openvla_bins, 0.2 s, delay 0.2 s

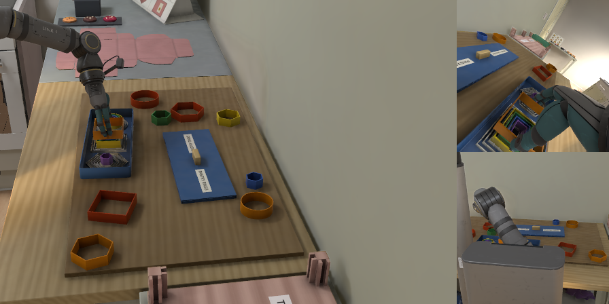R -318 -73 1547, 18 84 51, 12 50 -86, 71, tips 13 -2 104, 18 81 106, 4 81 105. Base. Camera 1661, 3 -87 -50

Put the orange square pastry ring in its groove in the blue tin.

128 128 128 128 128 128 179 128 128 128 128 128 128 128 128 128 128 128 128
